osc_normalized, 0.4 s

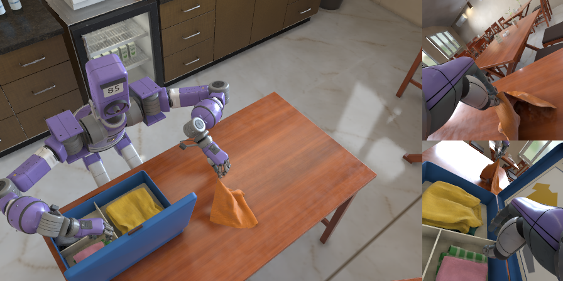R 493 -273 172, 4 11 -99, 32 94 11, 30, tips 15 24 124, 21 69 125, 4 69 126, -13 70 122. L 552 241 198, 31 6 -95, -93 -19 -32, 0, tips 14 -40 125, 21 -49 125, 4 -47 126, -13 -47 122. Base. Camera 1219 -365 1486, -50 41 -77, 60 80 3

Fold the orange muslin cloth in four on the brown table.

[0.019, 0.065, 0.023, 0.152, -0.066, -0.133, 0.38, 0.000, 0.000, 0.000, 0.000, 0.000, 0.000, 0.000, 0.000, 0.000, 0.000, 0.000, 0.000, -0.014, -0.119, 0.376, 0.007, -0.158, -0.185, 1.00, 0.000, 0.000, 0.000, 0.000, 0.000, 0.000, 0.000, 0.000, 0.000, 0.000, 0.000, 0.000, 0.000, 0.000, 0.000]
